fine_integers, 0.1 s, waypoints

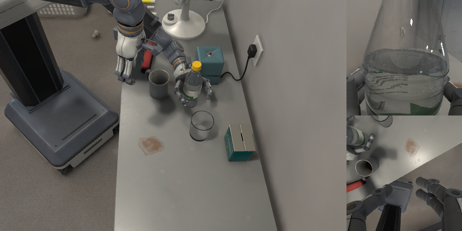R 688 19 302, 0 0 -100, 29 -96 0, 39, tips 0 -29 145, 12 28 147, -12 28 147. L 792 218 93, 88 -47 0, -47 -88 0, 79, tips 0 51 146, 12 -44 147, -12 -44 147. Camera 1090 -328 892, -32 45 -84, 75 66 7
68783,1899,30233,31061,4655,-48,3948,0,-2875,14514,1151,2784,14654,-1152,2783,14654,79166,21849,9282,19418,-4861,19501,7852,0,5142,14586,1151,-4420,14651,-1152,-4420,14651

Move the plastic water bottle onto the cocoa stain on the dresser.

68916,1783,30073,31403,117,-122,4014,0,-2907,14520,1152,2840,14626,-1151,2839,14626,79276,21769,8651,19439,-4874,19489,5922,0,4196,14584,1151,-3351,14653,-1151,-3351,14653
